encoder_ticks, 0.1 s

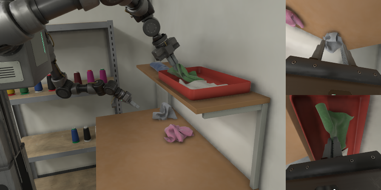R joints 112 8 -119 78 -59 -3 65, 705 -103 429, 51 0 -86, 85 12 51, 3. L joints 7 25 -20 99 -11 -54 -125, 574 293 122, 71 -1 -71, -17 97 -18, 44. Torso joints 944. Base. Camera 358 -959 592, 20 93 -30, 97 -23 -7
3320,2137,700,2939,1371,2014,2787,3,2125,2336,1818,3180,1924,1432,624,44,944,0,0,2048

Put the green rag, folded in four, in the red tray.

3314,2136,702,2931,1369,2028,2783,3,2125,2336,1818,3180,1924,1432,624,44,944,0,0,2048
